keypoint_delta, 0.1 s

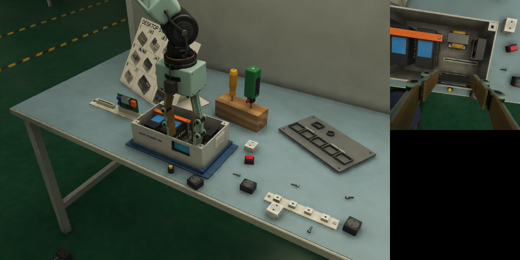R -49 649 931, 0 100 0, 84 0 -55, 85. Base. Camera 759, -1 56 83, 100 2 0

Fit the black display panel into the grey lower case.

R500500500491500506509500494 B500500500
